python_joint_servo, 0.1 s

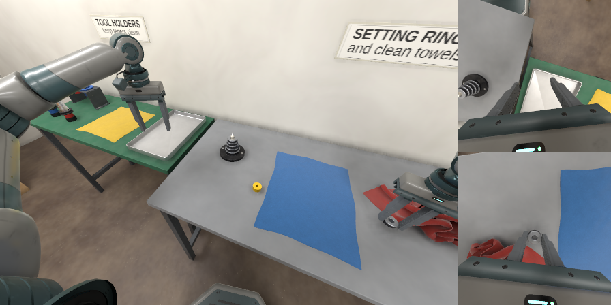R joints 90 79 -92 126 -91 88 -107, 440 -434 867, 0 0 -100, 44 90 0, 37. L joints 97 57 -80 98 96 -104 55, 596 390 1000, 0 0 -100, -24 97 0, 85. Torso joints 622. Base. Camera 135 14 1352, 72 14 -68, 18 -98 0
right.servo_j([1.575, 1.386, -1.606, 2.196, -1.591, 1.540, -1.872])
right.gripper.move(0.037)
left.servo_j([1.686, 0.996, -1.403, 1.702, 1.668, -1.823, 0.960])
left.gripper.move(0.085)
torso.move(0.622)
base.move(0.000, 0.000, 0.000)

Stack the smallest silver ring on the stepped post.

right.servo_j([1.644, 1.199, -1.595, 2.182, -1.526, 1.588, -1.701])
right.gripper.move(0.000)
left.servo_j([1.686, 0.996, -1.400, 1.701, 1.668, -1.826, 0.960])
torso.move(0.621)
